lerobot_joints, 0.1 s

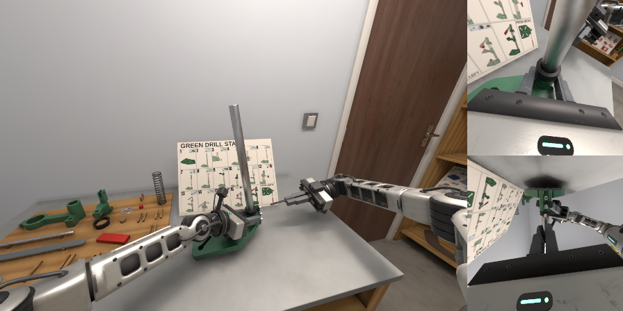R joints 59 77 -79 60 -6 89 57, 435 -415 114, 27 95 -17, -95 23 -23, 4. L joints 70 -6 -92 64 -76 14 -29, 470 -287 74, 17 -93 -33, -97 -21 8, 37. Torso joints 356. Base. Head -27 21. Camera 124 -43 449, 83 -42 -35, -45 -89 0
{"right_j1.pos": 59.5, "right_j2.pos": 76.7, "right_j3.pos": -79.5, "right_j4.pos": 59.7, "right_j5.pos": -6.1, "right_j6.pos": 88.9, "right_j7.pos": 56.5, "right_grip.pos": 4, "left_j1.pos": 70.5, "left_j2.pos": -6.2, "left_j3.pos": -91.8, "left_j4.pos": 64.1, "left_j5.pos": -75.6, "left_j6.pos": 13.6, "left_j7.pos": -29.1, "left_grip.pos": 33, "t1.pos": 355.8, "forward.pos": 0.0, "left.pos": 0.0, "turn_left.pos": 0.0, "pan.pos": -26.9, "tilt.pos": 20.7}

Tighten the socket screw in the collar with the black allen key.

{"right_j1.pos": 59.5, "right_j2.pos": 76.7, "right_j3.pos": -79.5, "right_j4.pos": 59.9, "right_j5.pos": -6.1, "right_j6.pos": 88.8, "right_j7.pos": 56.5, "right_grip.pos": 0, "left_j1.pos": 73.3, "left_j2.pos": -8.1, "left_j3.pos": -96.4, "left_j4.pos": 62.5, "left_j5.pos": -77.4, "left_j6.pos": 13.0, "left_j7.pos": -24.4, "left_grip.pos": 0, "t1.pos": 356.1, "forward.pos": 0.0, "left.pos": 0.0, "turn_left.pos": 0.0, "pan.pos": -26.9, "tilt.pos": 20.7}
